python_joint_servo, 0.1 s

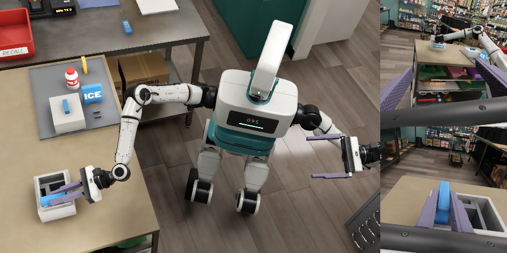R joints -51 134 22 76 -138 62 112, 632 -668 111, 47 -84 -26, -87 -49 0, 22. L joints 23 63 28 118 -39 77 -6, 332 219 277, 22 -97 -13, -90 -25 35, 128. Torso joints 241. Base. Camera 1237 -182 1471, -61 -4 -79, -19 98 10
right.servo_j([-0.895, 2.340, 0.378, 1.330, -2.408, 1.079, 1.950])
right.gripper.move(0.022)
left.servo_j([0.398, 1.107, 0.480, 2.060, -0.686, 1.340, -0.096])
left.gripper.move(0.128)
torso.move(0.241)
base.move(0.000, 0.000, 0.000)

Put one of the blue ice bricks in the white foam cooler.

right.servo_j([-0.890, 2.340, 0.377, 1.335, -2.408, 1.083, 1.949])
right.gripper.move(0.000)
left.servo_j([0.397, 1.106, 0.482, 2.060, -0.686, 1.341, -0.096])
